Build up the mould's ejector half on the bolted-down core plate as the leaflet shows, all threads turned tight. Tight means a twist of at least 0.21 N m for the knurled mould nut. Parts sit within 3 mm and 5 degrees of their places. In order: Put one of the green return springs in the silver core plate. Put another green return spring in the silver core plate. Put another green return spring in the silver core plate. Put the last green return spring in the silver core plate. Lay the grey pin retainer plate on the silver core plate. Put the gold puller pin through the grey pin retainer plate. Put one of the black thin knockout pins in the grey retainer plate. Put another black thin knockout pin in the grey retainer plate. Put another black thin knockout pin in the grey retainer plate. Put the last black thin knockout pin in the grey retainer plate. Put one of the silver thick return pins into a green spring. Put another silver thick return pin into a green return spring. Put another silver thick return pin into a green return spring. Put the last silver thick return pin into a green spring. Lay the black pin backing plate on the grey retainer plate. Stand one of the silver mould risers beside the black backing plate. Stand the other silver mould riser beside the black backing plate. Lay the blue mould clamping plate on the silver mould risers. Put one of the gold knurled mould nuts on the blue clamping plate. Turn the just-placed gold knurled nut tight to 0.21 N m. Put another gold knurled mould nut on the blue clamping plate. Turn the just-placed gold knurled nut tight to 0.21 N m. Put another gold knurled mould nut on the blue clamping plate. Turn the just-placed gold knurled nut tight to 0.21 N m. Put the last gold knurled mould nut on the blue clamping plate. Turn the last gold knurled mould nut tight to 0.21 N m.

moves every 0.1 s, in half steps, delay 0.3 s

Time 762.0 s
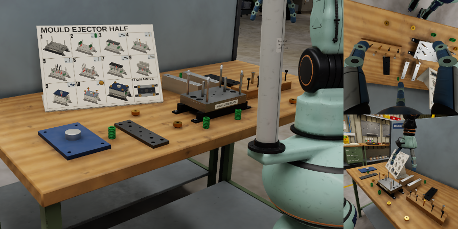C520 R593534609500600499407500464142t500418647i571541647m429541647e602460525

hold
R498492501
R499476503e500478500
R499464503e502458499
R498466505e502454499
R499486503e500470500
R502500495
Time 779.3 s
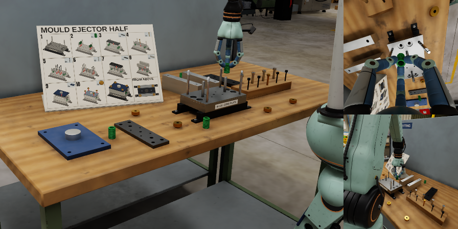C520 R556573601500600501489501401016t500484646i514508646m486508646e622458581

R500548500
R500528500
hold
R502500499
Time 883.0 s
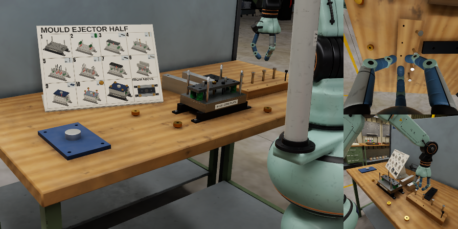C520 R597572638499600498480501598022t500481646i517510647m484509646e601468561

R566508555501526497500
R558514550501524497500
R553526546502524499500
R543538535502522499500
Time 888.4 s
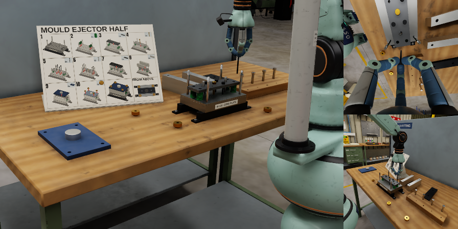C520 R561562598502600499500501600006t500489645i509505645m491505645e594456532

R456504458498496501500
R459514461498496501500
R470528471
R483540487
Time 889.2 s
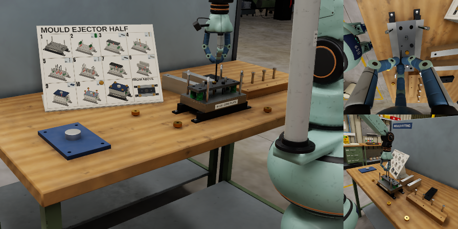C520 R542566578503600498492502600006t500489645i510505645m491505645e590455527

Rm517491489
Rt500513492
hold
Ri483490489
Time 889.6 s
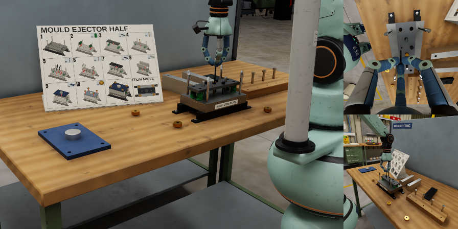C520 R542567578502600498492502600006t500489645i510505646m491505645e590455528

Rt500514492i482489488m518490488
R492502498t500515492i481488487
R485504494t500515491i480488486m519489487
R488506495
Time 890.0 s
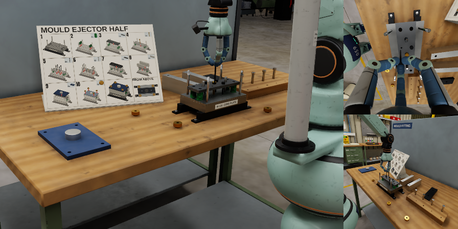C520 R542567578502600498492502600006t500489645i510505646m491505645e590455528

R495504498i481488486
R501504502
R501506502
R500506500
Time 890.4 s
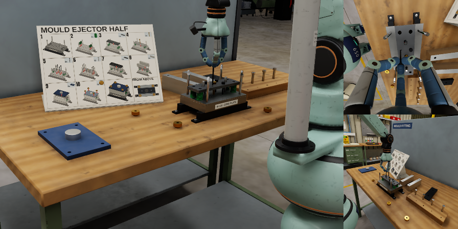C520 R540567578502600498492502600006t500489645i509505646m491505645e589456528

R500506500t500516491i480488486m520489486
R500504500
hold
hold
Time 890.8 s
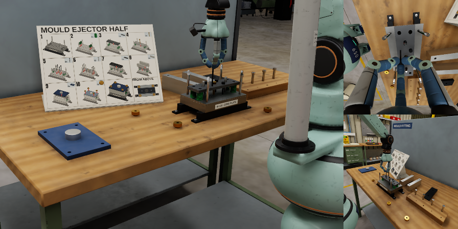C520 R540569578502600498492502600005t500489645i509505645m491505645e588456529

R502512499499500503500
R504526500500500504500
R503534501500500504500
R501534502
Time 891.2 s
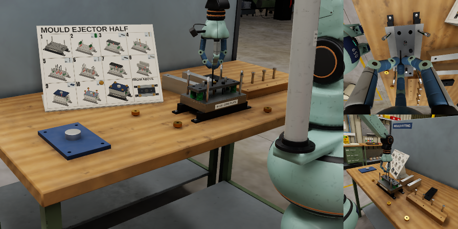C520 R540569578502600498492502600005t500489645i509505645m491505645e588456529

R500528500
R500520500
R500524500
R500532500
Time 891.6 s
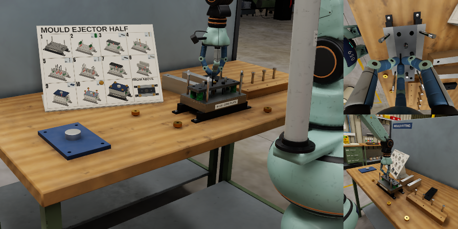C520 R540576578500600498492502600005t500489645i509505645m491505645e586457532

R498528501
R498518501
R500508500
hold
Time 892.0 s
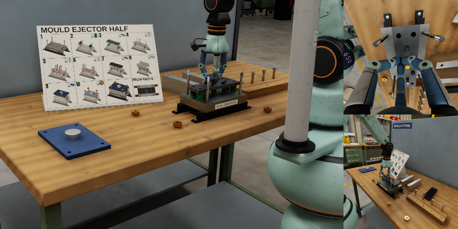C520 R540582578500600498492502600005t500489645i509505645m491505645e584459535

hold
Rt500512494i486491491m515492491
Rt500504498i495497497m505497497
Rt500499500i501500500m499500500
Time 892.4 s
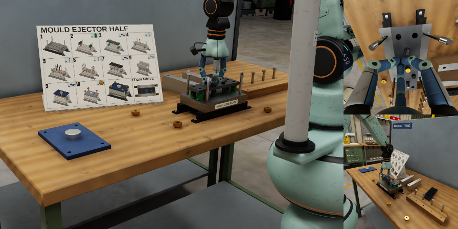C520 R540584578500600498492502600005t500489645i509505645m491505645e583459536

Rt500497500i503502500m497502500
Rt500495500i504502500m496503500
Rt500492500i507504500m493505500
Rt500494501m494504501
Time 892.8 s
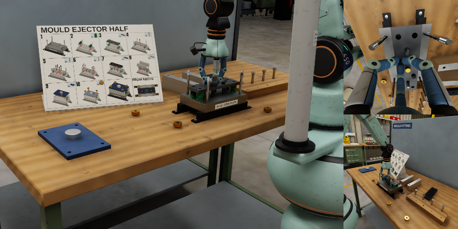C520 R540584578500600498492502600009t500487646i510506646m489506646e583459536

Ri504503501
R500496500
R500476500i501501501m498501501
R502450503
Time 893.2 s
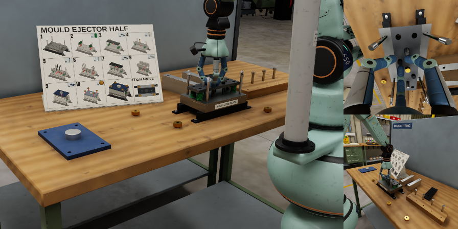C520 R540584578500600498492502600023t500480646i517509646m484510646e583459536

R513434518500502500500
R522432536500506500500
R533450557499506498500
R541472573501504497500
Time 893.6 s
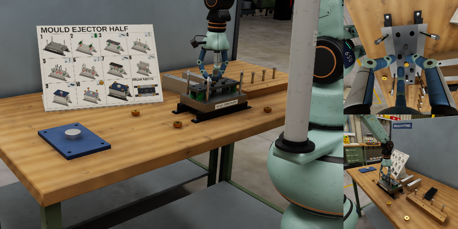C520 R541576579499600498492502600026t500479647i518510647m482511647e585458533

R547490584502506499500
R550502584502506499500
R553508590501506497500
R557508596501506497500
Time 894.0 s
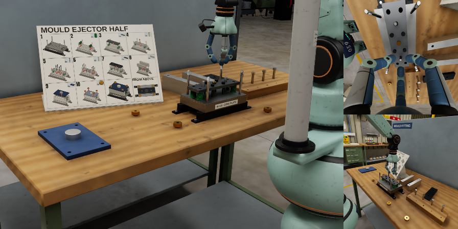C520 R547567590500600498496502600026t500479647i518510647m482511647e590457533

R556508595502506499500
R553510590502506499500
R548514581502506499500
R545522576502506499500
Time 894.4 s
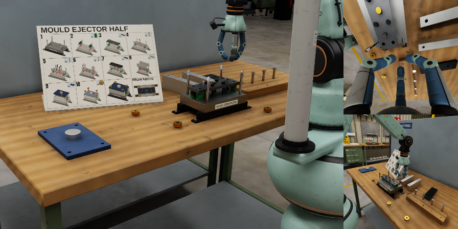C520 R560568613500600498501502600026t500479647i518510647m482511647e590461544

R538534568502504499500
R534548559503504498500
R522556538503504498500
R509554516
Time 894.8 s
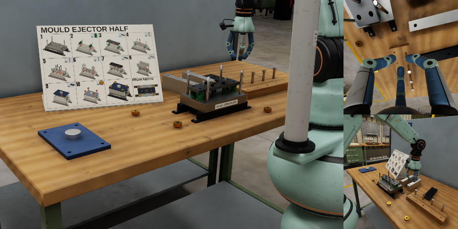C520 R569571628500600498505502600026t500479647i518510647m482511647e591467557

R503534505
hold
hold
R499500498
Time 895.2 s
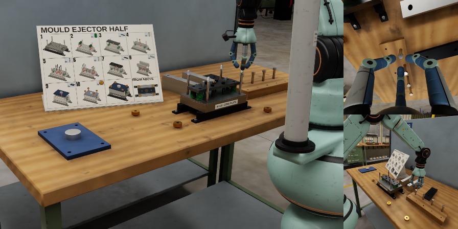C520 R574583637501600499507501600026t500479647i518510647m482511647e591474566

hold
hold
hold
R502514499
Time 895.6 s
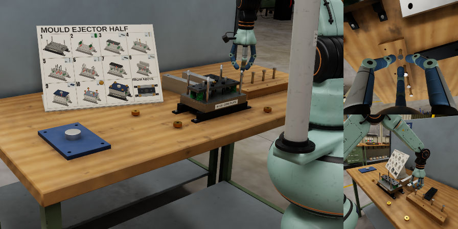C520 R574584637501600499507501600026t500479647i518510647m482511647e591474567

R502530499
R502536499
R502530499
R500518500500502500500
hold
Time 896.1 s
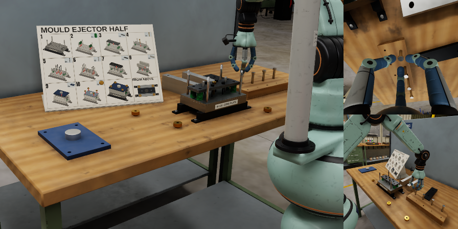C520 R575587637501600499507501600026t500479647i518510647m482511647e591476568

R500500500
hold
Rt500505500i495497500m504497500
hold
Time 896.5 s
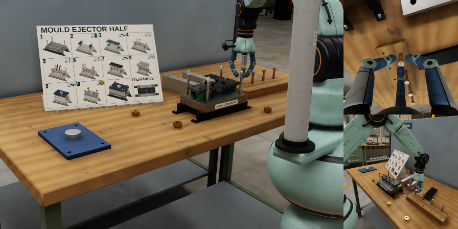C520 R575591637501600499508501600026t500479647i518510647m482511647e590477570

Rt500505500m505497500
Rt500501499m501500499
Rt500507497i491495495m509495495
Rt500501500i499499500m501500500
Rt500507497i490494494m510494495
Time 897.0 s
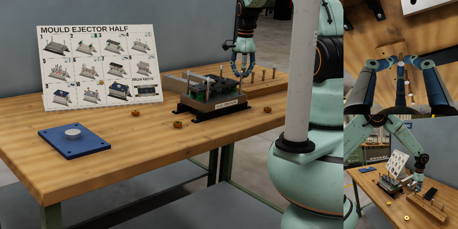C520 R575591637501600499508501600016t500484647i513508647m486508647e590477570

Rt500515492i481489487m519489488
R500496500t500520488i475485481m525486482
R500474500t500518490i477487484m523487484
R499448498500498500500i478488485m522488485
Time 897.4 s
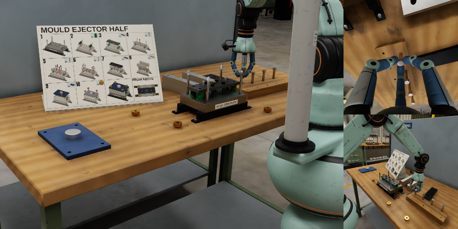C520 R575591637501600499508501600011t500486646i511506646m488507646e590477570

R495436491500490500500t500517491m521488486
R490436483497484499500i479488486
R484446468497480499500t500516491
R478454457500476500500
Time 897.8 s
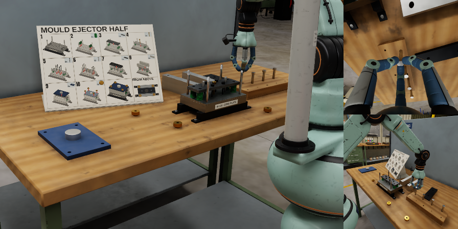C520 R575584637501600499506501600009t500487645i510506645m489506645e591475567

R474460450500474500500t500515492i480489487m520488487
R472464447497474499500m519489487
R469464442497472499500i481489487
R466462436499470498500
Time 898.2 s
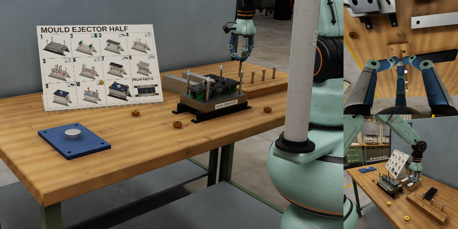C520 R571572629501600499490501599009t500487645i511506645m489506645e591468559

R468466440499474498500i481489488m519489488
R471472445497476499500
R473482449498478501500
R475494452498480501500
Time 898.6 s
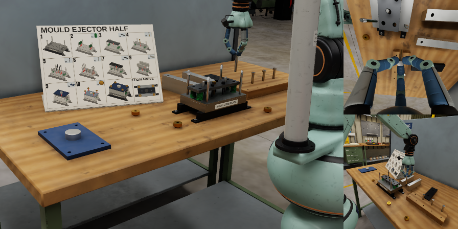C520 R564564616502600499469501595009t500487645i511506645m489506645e591462547

R480518465497486499500t500514492i482490488m518489488
R488536479497490499500
R495528491
hold
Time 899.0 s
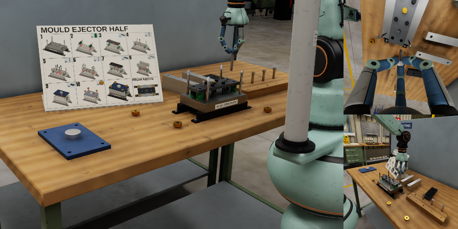C520 R559562605502600499454502589009t500487645i511506646m489507645e592458538

R500500500
hold
hold
R495502496
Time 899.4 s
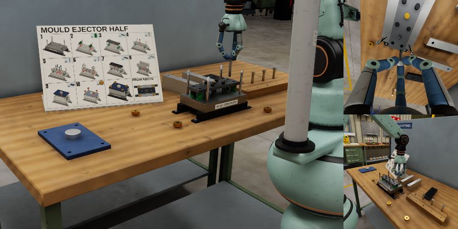C520 R558566603503600498452503588009t500487645i510506645m488506645e590459539

R492504491
R490504487
R491504489
R494504494
R497504499
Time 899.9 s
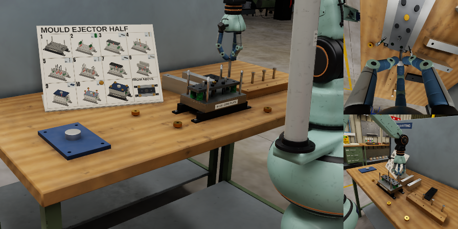C520 R557567603503600498452503588009t500487645i510506645m488506645e590459539

R500504500
R501506502
R501506502
R500506500
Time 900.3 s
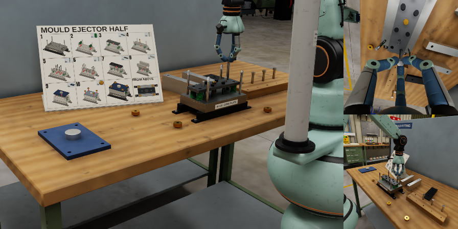C520 R555568601503600498452503588009t500487645i510506645m488506645e590459539

hold
hold
hold
R500514500
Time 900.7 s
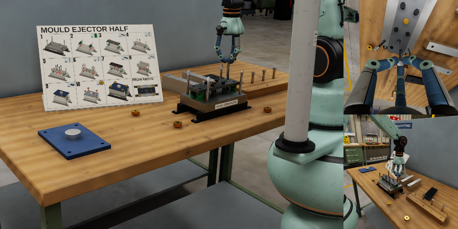C520 R556569601503600498452503588009t500487645i510506645m488506645e589459539

R500528500
R500540500
R500544500
R500534500
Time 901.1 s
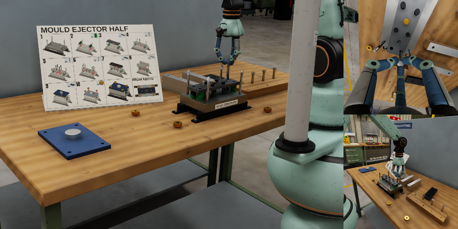C520 R556571601503600498452503588009t500487645i510506645m488506645e589459540

R500520500i483490489
R500516500
R500518500
R498518501
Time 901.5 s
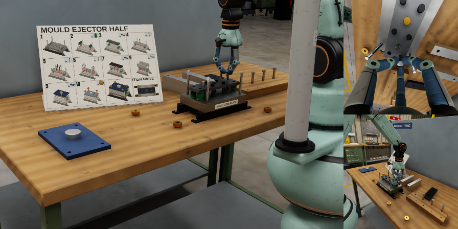C520 R556579601503600498452503588009t500487645i510506645m488506645e587461544

R500514500
R500508500
hold
hold
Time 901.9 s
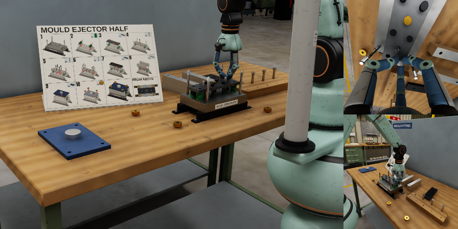C520 R556583601503600498452503588009t500487645i511506646m488506645e585463546

Rt500511494i487492492m514492491
Rt500504499i495497498m505497498
Rt500499500i501501500m499500500
Rt500497500i503502500m497502500
Rt500496499i504502499m496502499
hold
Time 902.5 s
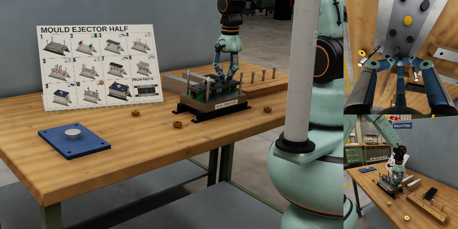C520 R556584601503600498452503588010t500486645i511506646m488507645e585463546

Rt500498500i503502500m498501500
Rt500498501i503502501m498501501
R500496500t500498501m498501501
R500476500t500498501i502501501m498501501
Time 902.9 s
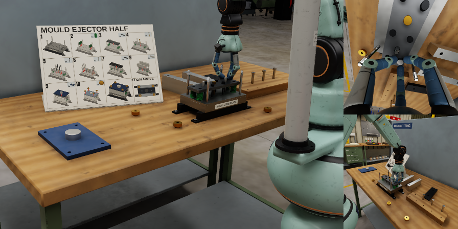C520 R556584601503600498452503588018t500482645i514508645m485508645e585463546

R501450502m499501501
R510428513501500502500
R521418529501502502500
R539432553
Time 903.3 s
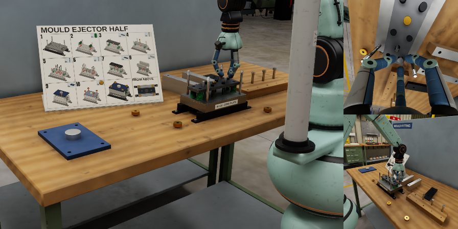C520 R556580601503600498452503588024t500480646i517510646m482510646e586462545

R553454573500502500500
R559480584
R563494591500502500500
R565508590
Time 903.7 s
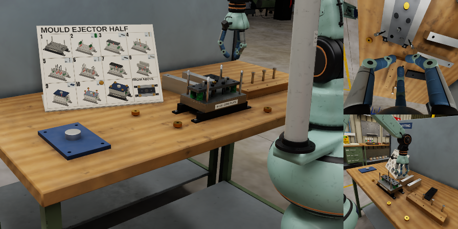C520 R562565610501600499453502588025t500480646i517510646m482510646e591459541

R564514588502504499500
R559524584
R557538580502502499500
R547558567502502499500
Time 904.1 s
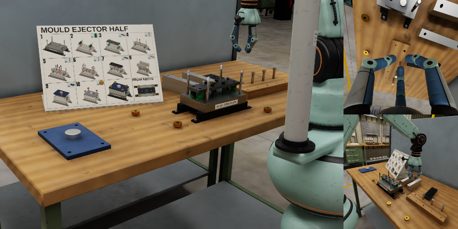C520 R575564629501600498454502589025t500480646i517510646m482510647e593464552

R538574554
R520572532503502501500
R507562512
R501534502
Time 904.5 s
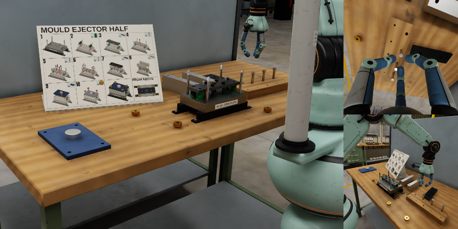C520 R586574645501600498456502590025t500480646i517510646m482510647e596474567

hold
hold
hold
R500502500
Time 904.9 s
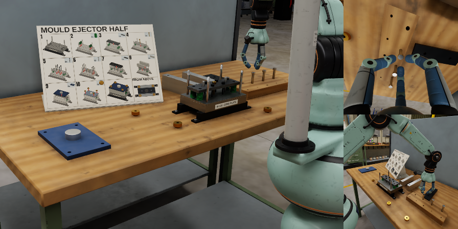C520 R588584648500600499456501590025t500480646i517510646m482510647e597480574

hold
hold
hold
R500512500
R500526500
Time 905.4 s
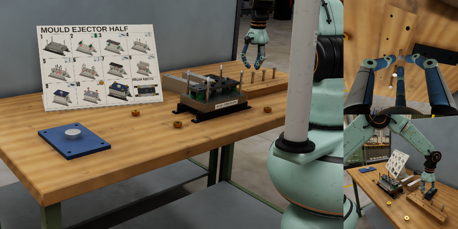C520 R588584648500600499456501590025t500480646i517510646m482510647e597480574

R501534502
R501530502
R500516500
R499506498
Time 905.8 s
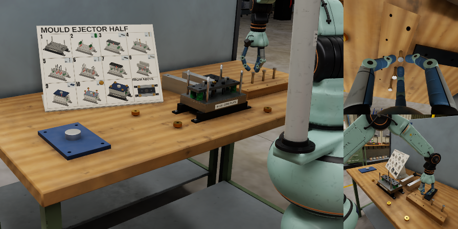C520 R588588648500600499456501590025t500480646i517510646m482510647e597481575

hold
R500500500
Rt500505500i496498500m504498500
hold
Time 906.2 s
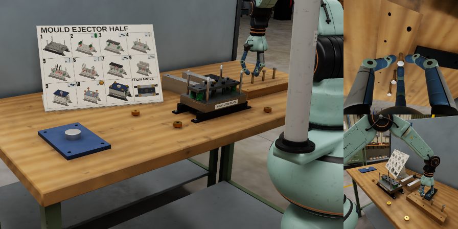C520 R588591648500600499456501590025t500480646i517510646m482510647e597482576

Rt500505500i496498500m504498500
Rt500501500i499500500m501500500
Rt500507497i491495496m509495496
Rt500502500i498499500m503499500
Rt500506498i492495496m509495496
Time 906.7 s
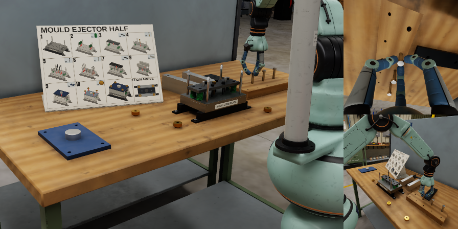C520 R588591648500600499456501590016t500484646i514508647m485508647e597482576

Rt500512494i484491490m516491490
R500496500t500515492i480489487m519489487
R500476500t500513493i484491490m516491490
R499452498t500511494i486492491m514492491
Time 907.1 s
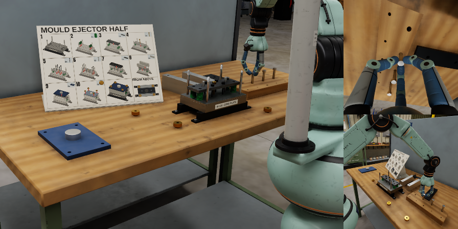C520 R588591648500600499456501590011t500487646i512507646m488507646e597482576

R496440493500502500500i486492492m513492492
R493440483499504498500
R485450469499506498500t500510495
R478462457500508500500
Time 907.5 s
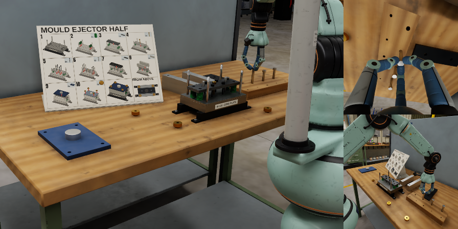C520 R588584648500600499457501590010t500487646i511506645m489507645e597480574

R474470450500508500500
R472472447500508500500i487493492
R469474437498508501500m512492492
R463472427498510501500
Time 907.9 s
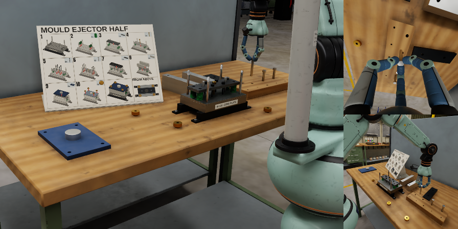C520 R584574641501600500461501592010t500487646i511506646m489507646e596473566

R457468416499512498500
R456466410499512498500
R460470417498512501500t500511494i486492492m514492492
R465474426498510501500
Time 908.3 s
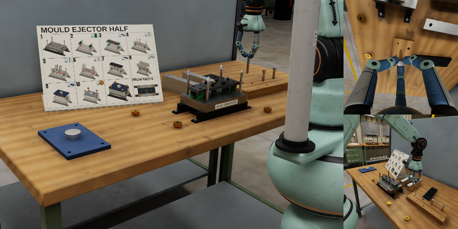C520 R577568626501600500468501595010t500487646i511507645m488507645e595465554

R470480439497508499500
R473486449497508499500
R475494452498508501500
R477506456498506501500
